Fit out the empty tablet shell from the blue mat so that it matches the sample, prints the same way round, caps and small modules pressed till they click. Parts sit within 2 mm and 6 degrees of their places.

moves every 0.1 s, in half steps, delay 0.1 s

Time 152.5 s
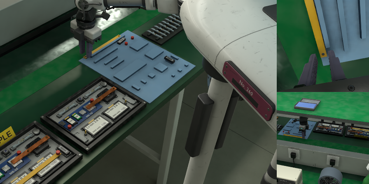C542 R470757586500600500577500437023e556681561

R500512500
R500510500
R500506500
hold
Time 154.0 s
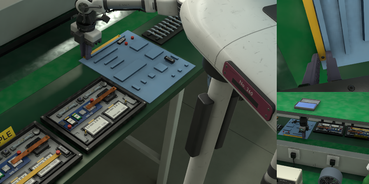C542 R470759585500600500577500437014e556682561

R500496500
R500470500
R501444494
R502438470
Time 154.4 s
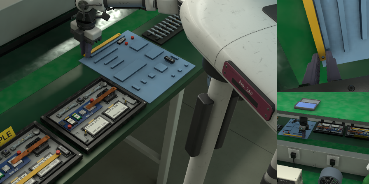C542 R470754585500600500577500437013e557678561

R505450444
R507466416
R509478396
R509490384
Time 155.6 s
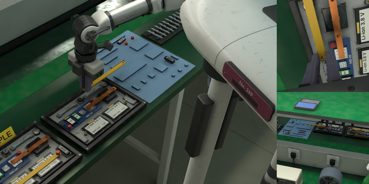C542 R476746519500600500577500436013e555668560

R509508385
R509510387
R507510395
R506508411
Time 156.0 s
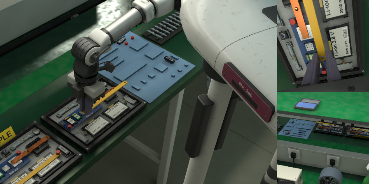C542 R477747496499600500577500436013e543668556

R506508432
R504504462
hold
R500500500
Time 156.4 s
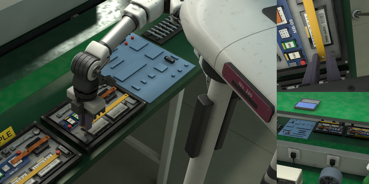C542 R478748487499600500577500436013e537669554

hold
R500502500
R500510500
R500518502
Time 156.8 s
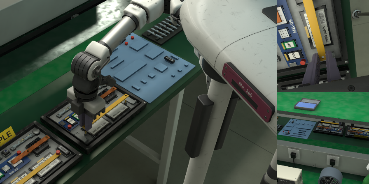C542 R478749487500600500577500436013e537669554

R498518502
R498514500
R500514500
R500514500
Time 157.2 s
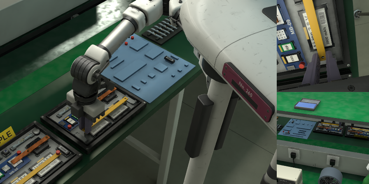C542 R478752487500600500577500437013e536671554

R500514500
R500514500
R500508500
hold
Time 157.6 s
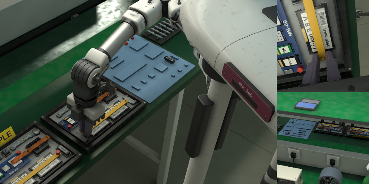C542 R478755487500600500577500437013e535672554

hold
R500502500500500500510
R500502500500500500503
R500494500
R500480500
R505470515
R512468543
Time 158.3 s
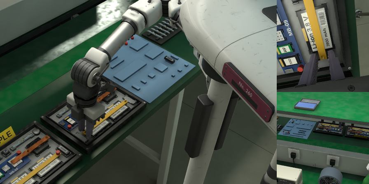C542 R478752487500600500577500437016e537670554

R518476571
R524484591
R528492602
R528496604
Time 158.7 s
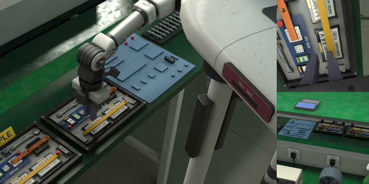C542 R482748503499600500577500437016e554667559

R528498604
R528498604
R528500604
R528502604
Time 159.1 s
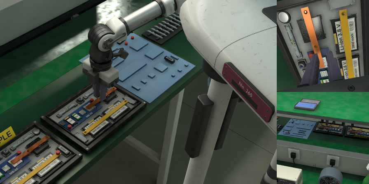C542 R488747525499600499577500437016e571667561

R528502604
R528502604
R528502604
R528502604
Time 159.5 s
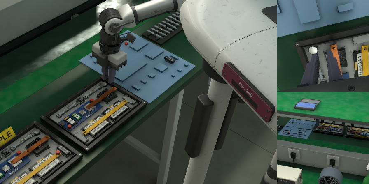C542 R494748547499600499577500437016e583668561

R528504604
R528504604
R528504604
R528504604
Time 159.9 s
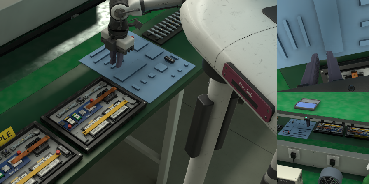C542 R500749569499600499577500437016e589670560

R528506604502500498500
R528506604
R528506604
R526504601
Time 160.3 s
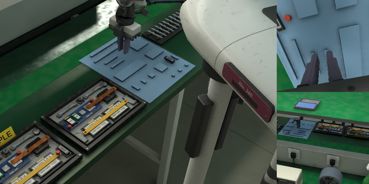C542 R506750591500600499577500437016e589673561

R527506599
R525506599
R523506588
R518506571
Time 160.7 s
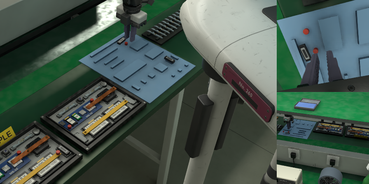C542 R511751612500600499577499437016e584677562

R513504547
R504500521
hold
hold
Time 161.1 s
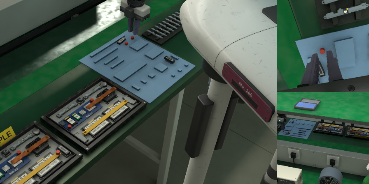C542 R513752620500600499577499437016e581678562

R500500500
R500506500500500502505
R500512500
R500518500500500500500
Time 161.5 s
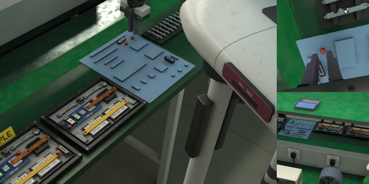C542 R513753620500600500577500437016e582679562

R498518500
R498516500
R500512500
R502512500
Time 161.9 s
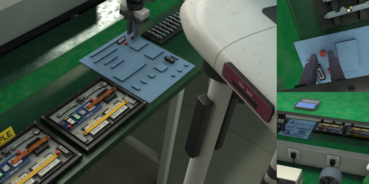C542 R513756620500600500577500437021e581680562

R500512500
R500512500
hold
hold
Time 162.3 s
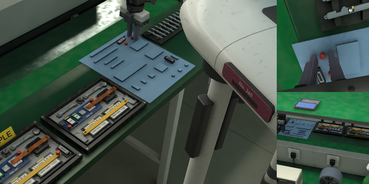C542 R513759620500600500577500437021e581681562

hold
R500500500500500500479
hold
hold
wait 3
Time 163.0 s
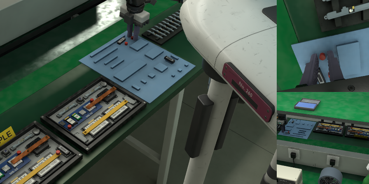C542 R513759620500600500577500437011e581681562

hold
hold
R500488500
R500466500
R497452487
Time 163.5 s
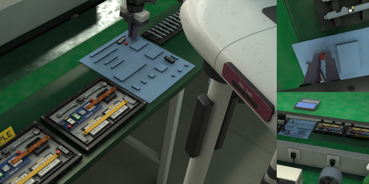C542 R513756620500600500577500437011e581680562

R490454461
R483464433
R477474412
R474484399
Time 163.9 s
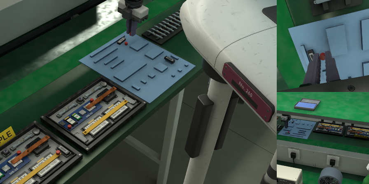C542 R510748608500600500577500437011e587673561

R472490396
R472494396
R472496394
R471498394
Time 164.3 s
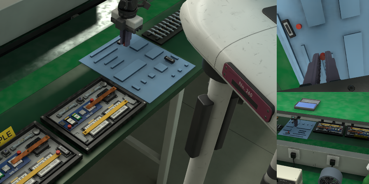C542 R504746586500600500577500437011e590669560

R471500394
R472500396e489498502
R472502396
R472502394
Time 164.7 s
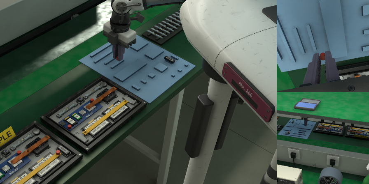C542 R498746563500600500577500437011e588668560

R472502394
R472504396
R472504396
R470504396
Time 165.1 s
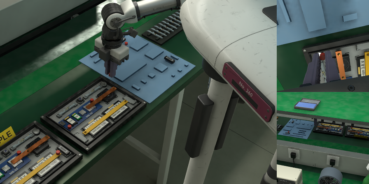C542 R493746541500600500577500436011e579666561

R470504396
R472506396
R472506394
R472506394
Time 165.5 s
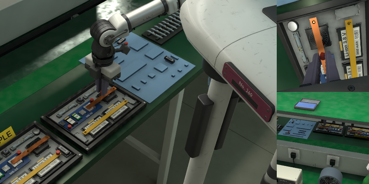C542 R487747519500600500577500437011e565666561

R472506396
R472506398
R473506401
R475506411
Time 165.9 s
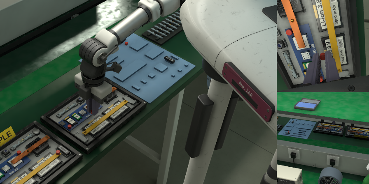C542 R481748497500600500577500437011e546667557

R480506429
R487504453
R494500478
hold
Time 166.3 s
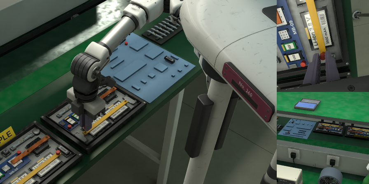C542 R478749486500600500577500437011e536668553

hold
hold
R500504500
R500508500
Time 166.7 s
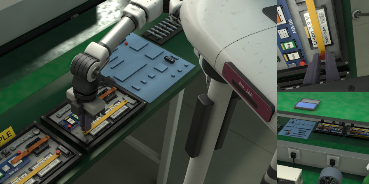C542 R478749487500600500577500437011e536668553

R500510500
R500510502
R500510502
R500512500
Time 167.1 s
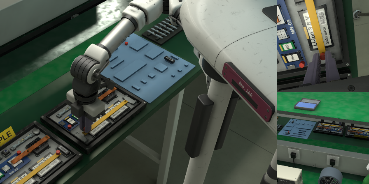C542 R478751487500600500577500437011e536669553

R500512500
R500512500
R500512500
R500516500
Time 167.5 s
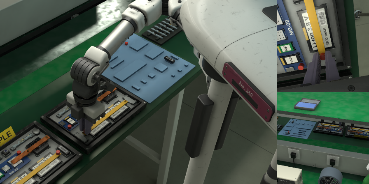C542 R478753487500600500577500437011e535670553

R500524500
R500530500
hold
hold
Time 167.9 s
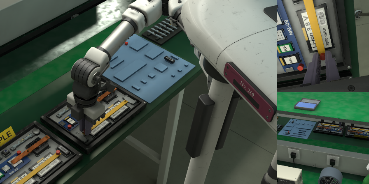C542 R478754486499600500577501437011e535671553

R500512502
R500500502
R500498502
hold
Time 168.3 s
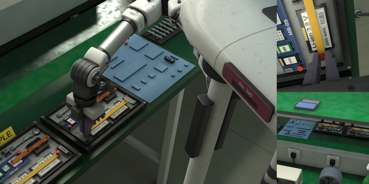C542 R478754486500600500577500437011e535671553

hold
R500498502500500500510
hold
hold
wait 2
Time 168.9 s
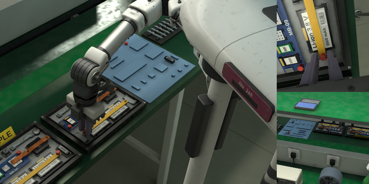C542 R478753487500600500577500437021e535670554

hold
R500492498
R500478498
R505470515500506500500
R512470543500514500500
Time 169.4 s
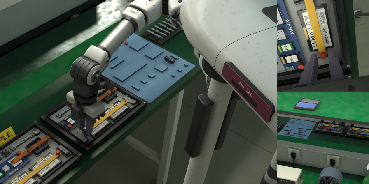C542 R478750487500600500577500436021e537668554

R518476571500522500500
R522486590500528500500
R524494601500532500500
R526498605500532500500
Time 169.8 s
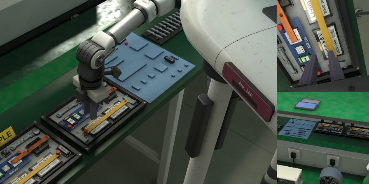C542 R482746503500600500565500424021e553665559

R526500605500532500500e585506515
R526500605500532500500e578506510
R526502605500532500500
R526504605500532500500
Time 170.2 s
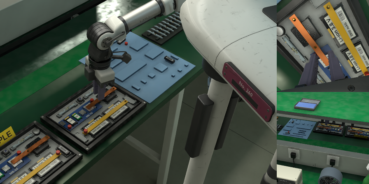C542 R487746525499600499545500411021e570666561

R524504605500530498500
R524504605500530498500
R526506603502532500500
R526506603502532500500
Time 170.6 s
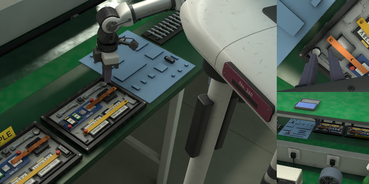C542 R492747547500600499524499403021e581667561

R526506603500532500500
R524506603500532500500
R524506605502532500500
R526506605502530500500
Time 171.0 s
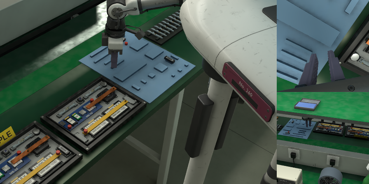C542 R498748569500600499500499400021e586668561

R526508605500530500500
R524508603500532500500
R522508600502532500500
R523508599502530500500
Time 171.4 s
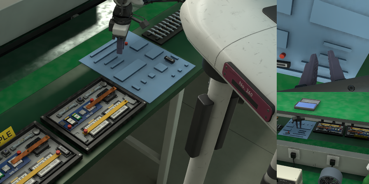C542 R503750591500600499477499403021e586672561

R521508588502526500500
R518508571500522500500
R511504547500514500500
R504502521502506500500
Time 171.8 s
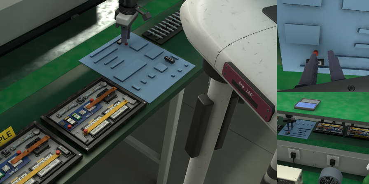C542 R507752608500600499460499408021e583675562

R501500506
hold
hold
R498514500
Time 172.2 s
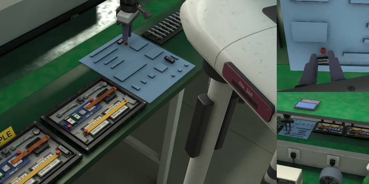C542 R507752610500600500459500409021e583675562

R498526500
R500528500
R502522500
R500516500
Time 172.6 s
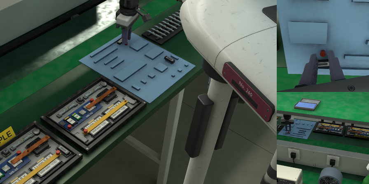C542 R507757610500600500459500409021e582677562

R500510500
hold
R500502500
hold
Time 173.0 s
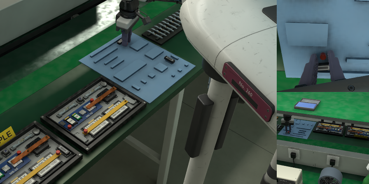C542 R507759610500600500459500409021e582678562

hold
R500500500500500500479
hold
hold
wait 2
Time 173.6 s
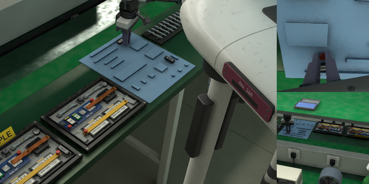C542 R507759610500600500459500409011e582678562

hold
R500496500
R500478500
R501456496500498500500
R501448474500486500500
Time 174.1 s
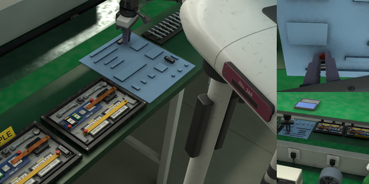C542 R507754610500600500459500409011e582676562

R501452445500470500500
R499466414500458500500
R501480394498454498500
R501490384498452498500
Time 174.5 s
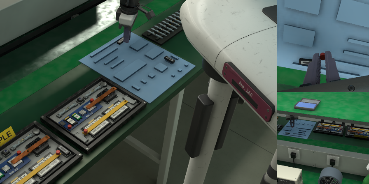C542 R507746594500600501485501401011e590669560

R502494382498450500500
R500500382498450500500
R499504384498450500500
R499506384498450500500
